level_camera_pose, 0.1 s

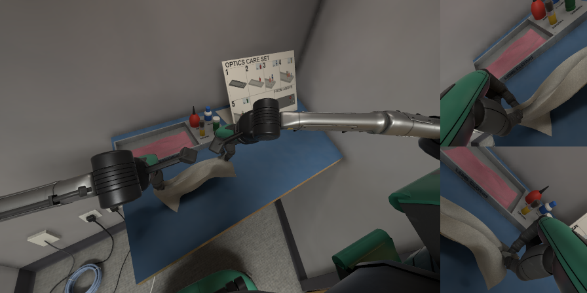R 32 377 330, 5 100 2, -57 1 82, 0, tips 15 39 124, 16 54 125, 7 45 63, -10 43 56, -22 42 51. L -142 387 232, 9 100 3, 40 -1 -92, 0, tips 16 -40 123, 17 -54 123, 6 -45 63, -10 -43 56, -22 -42 51. Base. Head -23 40. Camera 493, 3 71 70, 100 -4 0
R508594333505600502443501582000t500500500i500500500m500500500r500500500l500500500 L464597308509600503540499408000t500500500i500500500m500500500r500500500l500500500 B500500500 E500500

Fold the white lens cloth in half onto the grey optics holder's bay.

R497595331506600503441501581000t501513495i502486494 L453598306509600503539499408000t501491497i501507497 E501500
